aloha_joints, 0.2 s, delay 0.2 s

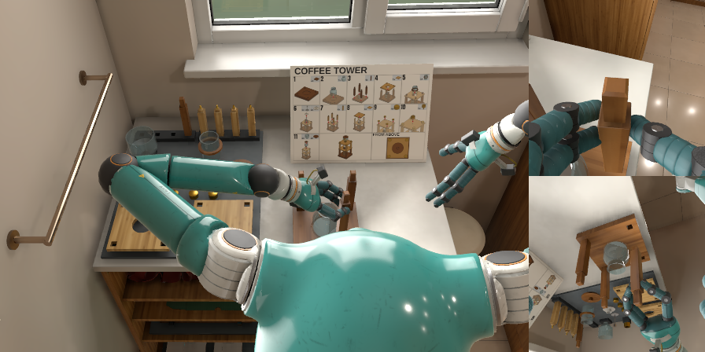R joints 61 87 -21 131 -61 76 79, 328 -171 1133, 14 53 -84, -97 24 0, 126, tips 0 -75 146, 12 74 147, -12 74 147. L joints 72 75 -74 142 -118 26 -66, 333 30 998, 23 -79 -57, -95 -30 4, 15, tips 0 15 145, 12 -17 146, -12 -17 146. Torso joints 484. Base. Camera -471 95 1971, 67 10 -74, 11 -99 -4
[1.264, 1.314, -1.296, 2.471, -2.067, 0.453, -1.148, 0.12, 0.000, 0.015, 0.145, 0.012, -0.017, 0.146, -0.012, -0.017, 0.146, 1.070, 1.511, -0.370, 2.284, -1.061, 1.327, 1.374, 1.00, 0.000, -0.075, 0.146, 0.012, 0.074, 0.147, -0.012, 0.074, 0.147, 0.484, 0.000, 0.000, 0.000]

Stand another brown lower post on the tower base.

[1.276, 1.070, -1.388, 2.315, -2.100, 0.394, -1.311, 0.00, 0.000, -0.014, 0.129, 0.012, 0.008, 0.135, -0.012, 0.009, 0.134, 1.067, 1.508, -0.373, 2.283, -1.064, 1.326, 1.374, 1.00, 0.000, -0.075, 0.146, 0.012, 0.074, 0.147, -0.012, 0.074, 0.147, 0.485, 0.000, 0.000, 0.000]
